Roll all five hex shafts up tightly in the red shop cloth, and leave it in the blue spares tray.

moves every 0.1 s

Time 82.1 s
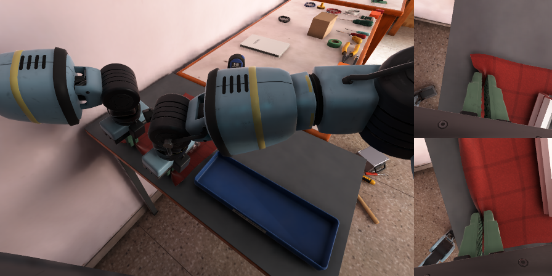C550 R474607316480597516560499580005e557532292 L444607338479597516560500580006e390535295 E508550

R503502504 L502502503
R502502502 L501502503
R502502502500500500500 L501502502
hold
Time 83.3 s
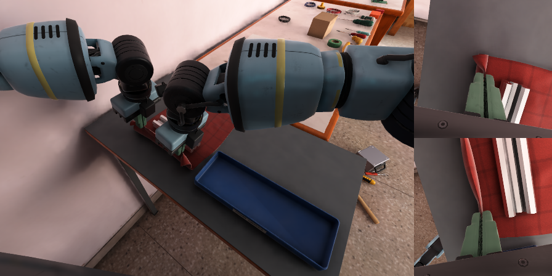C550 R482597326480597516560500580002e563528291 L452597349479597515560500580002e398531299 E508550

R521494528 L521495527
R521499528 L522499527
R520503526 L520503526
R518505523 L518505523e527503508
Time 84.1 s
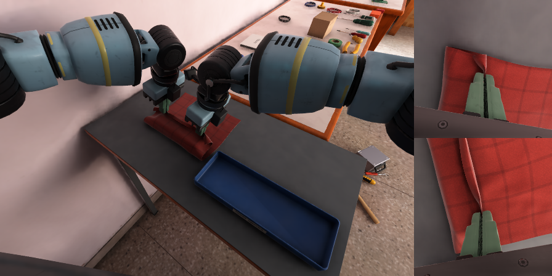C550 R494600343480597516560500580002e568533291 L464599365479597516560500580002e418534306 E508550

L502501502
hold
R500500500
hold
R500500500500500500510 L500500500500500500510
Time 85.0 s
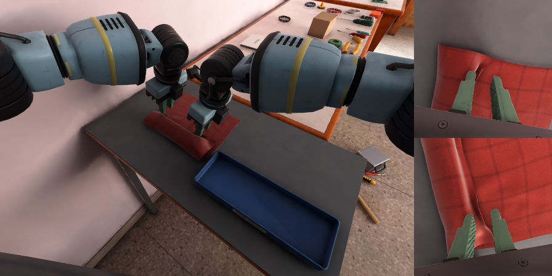C550 R496600345480597516560499580029e569534291 L466599367479597516560500580029e421534307 E508550

R510498513 L510498513
R515496519500500501500 L514496517500502500500
R520495527501500502500 L516496519502509501500
R524495534502500503503 L517496520505517502500
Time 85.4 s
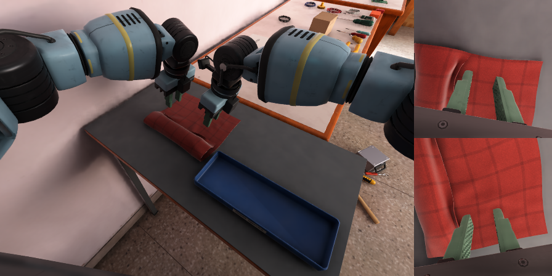C550 R503598354478596517560500580032e569535291 L471598374480596519567499574030e430536308 E508550

R527494538503500504500 L517497521506522503500
R528495539503500504500 L518497522506524504503
R523496532503500503500 L518497522507524504500e514498500
R516497522 L518497522507524503500
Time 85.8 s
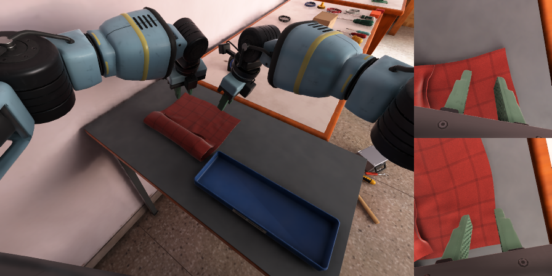C550 R513596369473594520560500580032e568539291 L479596384484593534589498546033e436536308 E508550

R508499512502500501500 L518496521507524503500
R502500504 L519497520506523503500
L515498516505519502500
L510498511504513501500
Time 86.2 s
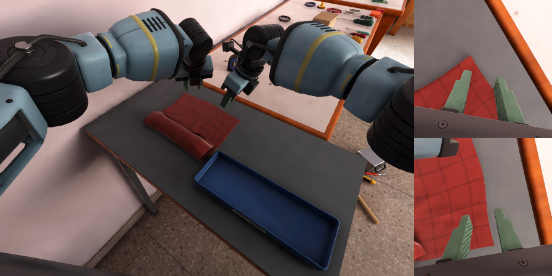C550 R515596371472594521560500580032e567539291 L486595392492589545598500517033e441537308 E508550

L505499506502507501500
hold
hold
hold
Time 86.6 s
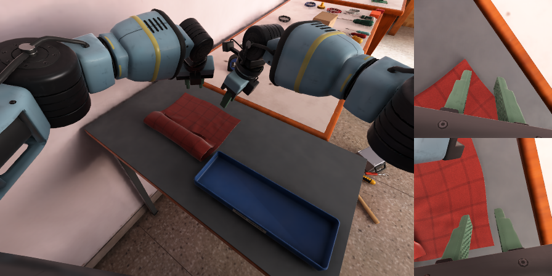C550 R515596371473594521560500580032e567539291 L487595392493588546599500513033e442538308 E508550

R500509498 L501509498
R501519496 L502519496500500500503
R502523496 L502523496500500500500
R501520497 L501521497
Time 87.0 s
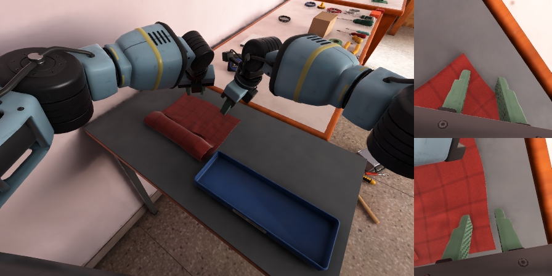C550 R515603369473594521560500580032e568542291 L487602391493588546599500514036e442541308 E508550

R500517498 L500517498
R500514499 L500514499
R500509499 L500508500
L500506500500500500497
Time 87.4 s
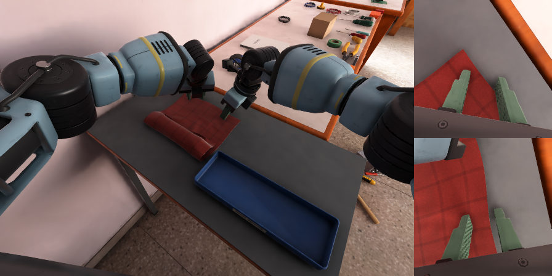C550 R515607369472594521560500580032e569545292 L487606391493588547599500514036e442544308 E508550

L500506500499500500496
L500506500499500499500
L501506500499500499503
R500505500499500499500
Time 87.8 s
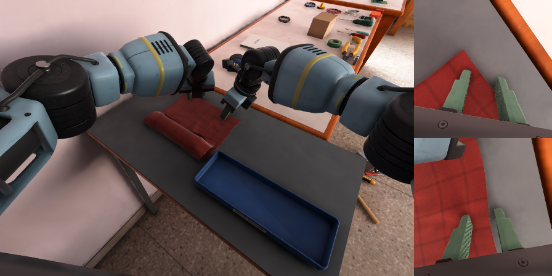C550 R515607369472594521560500580032e569545291 L487606391493588547599500514035e442544308 E508550

hold
hold
R499503499500500500491 L498504500499500499490e498497500
R498502497500500500483 L496502500499500499490
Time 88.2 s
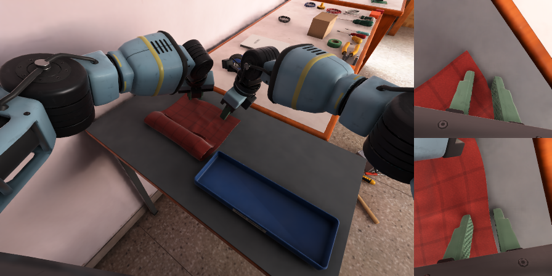C550 R515607369472594521560500580022e569545291 L487606391493588547599500514025e442543308 E508550

R497501497 L496502500500500499492
R498502497500500499492 L495502499500500500490
R497502496 L494502499500500500490
R498502497500500499495 L494502500
